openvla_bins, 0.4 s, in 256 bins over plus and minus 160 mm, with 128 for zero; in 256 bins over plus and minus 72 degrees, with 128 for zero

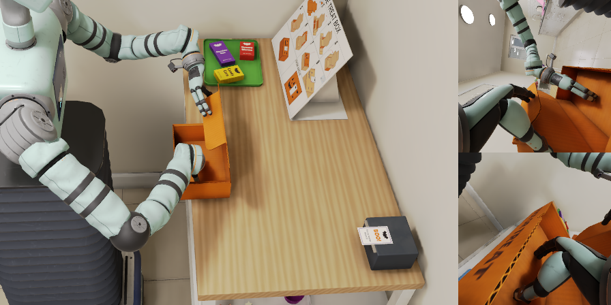R -88 62 1728, 19 66 73, -1 -74 67, 67, tips 12 -1 104, 14 79 104, 3 79 105. L -58 -133 1687, 49 79 36, 8 -46 89, 81, tips 3 8 103, 20 -89 104, 2 -93 104. Base. Camera 2190, 6 -68 -73

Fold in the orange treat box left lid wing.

128 128 128 128 128 128 207 128 128 128 128 128 128 128 128 128 143 137 142 108 106 108 255 134 129 128 127 132 129 128 130 128 128 128 128
